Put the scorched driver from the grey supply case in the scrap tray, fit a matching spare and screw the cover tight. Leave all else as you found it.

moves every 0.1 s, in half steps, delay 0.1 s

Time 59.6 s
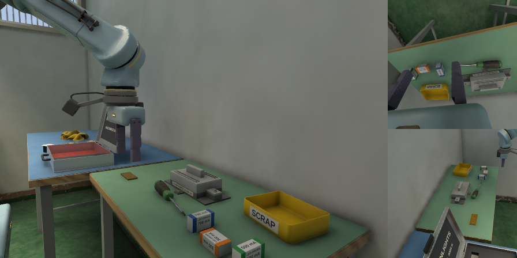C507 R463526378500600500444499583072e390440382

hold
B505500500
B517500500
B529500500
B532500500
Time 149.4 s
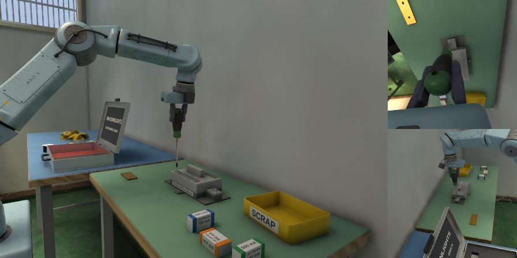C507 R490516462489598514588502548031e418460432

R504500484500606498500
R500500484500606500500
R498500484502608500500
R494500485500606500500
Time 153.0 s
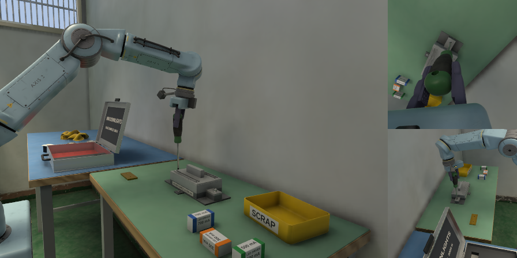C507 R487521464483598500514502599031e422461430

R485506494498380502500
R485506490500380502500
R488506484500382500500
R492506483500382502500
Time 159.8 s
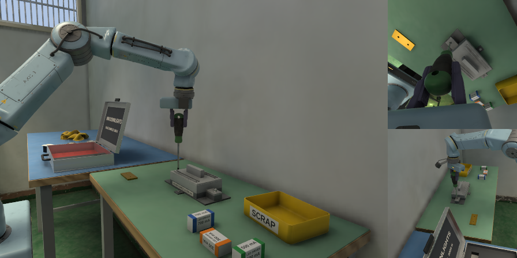C507 R492521461495598517599502514031e414459434

R488506512500388500500
R486506510500388502500
R485506508498386502500
R483506506500388502500e512508500
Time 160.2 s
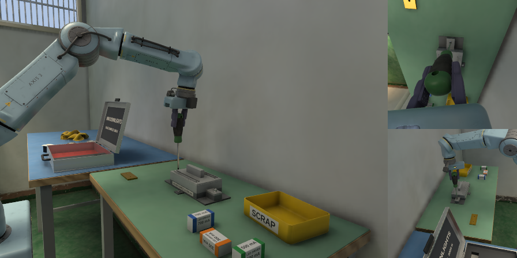C507 R489521463485598508555502583031e421461430

R484506502500386502500
R482506497498384502500
R483506493500382500500
R486506488500382502500
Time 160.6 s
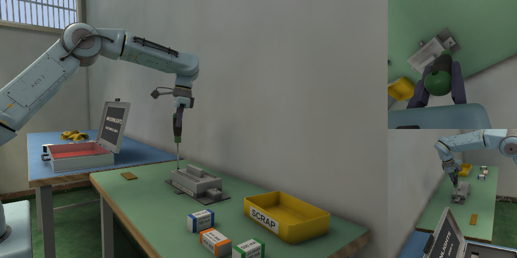C507 R485521463484599493472503596031e422461429

R490506486500380502500
R492506485498380502500
R496506483500380500500
R501506482500382500500
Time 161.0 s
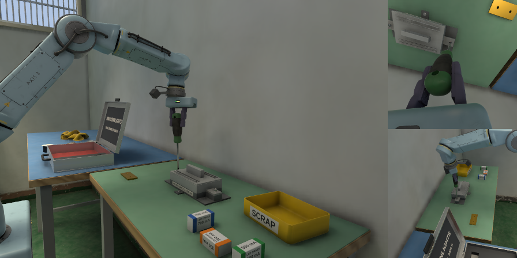C507 R483521460496598483407503538031e419457425

R505506482500382500500
R508506485498382500500
R512506488498384500500
R514506488500386500500
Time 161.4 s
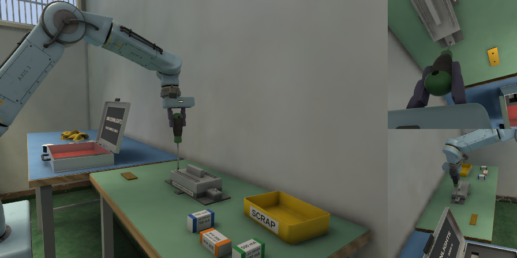C507 R484521457511598486412502452031e416451417

R515506492500390500500
R517506496500396500500
R516506498500402500500
R512500500500430500500
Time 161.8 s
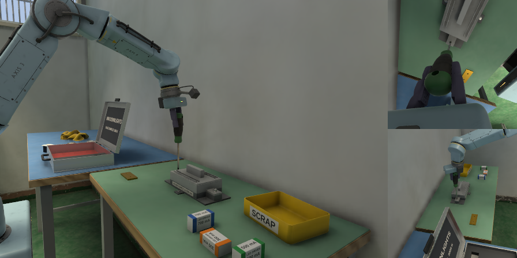C507 R487521455518598498474502403031e416449408

R506488501500472500500
R498482502500522500500
R490484502502568498500
R485490504500594500500
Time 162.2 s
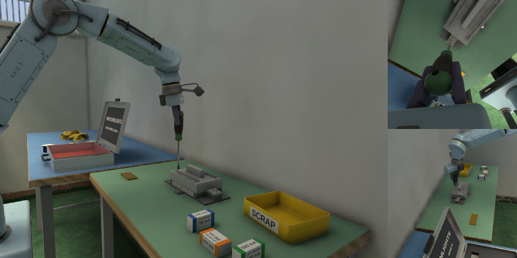C507 R487518455518598499480503402031e416448406

R485492504500602500500
R487494508500606500500
R486494512500612500500
R490496515500616498500
